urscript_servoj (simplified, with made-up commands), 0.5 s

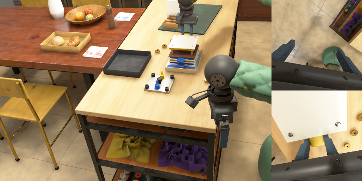R joints 109 61 -97 117 -78 94 -15, 671 -305 133, 0 0 -100, 94 -34 0, 35. L joints 142 69 -126 98 108 -100 25, 692 559 261, 0 0 -100, 0 -100 0, 110. Torso joints 461. Base. Camera 859 1207 927, 8 -80 -60, -99 0 -13
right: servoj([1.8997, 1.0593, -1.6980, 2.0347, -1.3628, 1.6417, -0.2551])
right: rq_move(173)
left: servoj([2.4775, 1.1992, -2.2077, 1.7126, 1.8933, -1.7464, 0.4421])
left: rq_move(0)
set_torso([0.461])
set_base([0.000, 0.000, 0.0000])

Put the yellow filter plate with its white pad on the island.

right: servoj([1.9046, 1.0593, -1.6912, 2.0319, -1.3549, 1.6467, -0.2553])
right: rq_move(196)
set_base([0.000, 0.000, 0.0002])
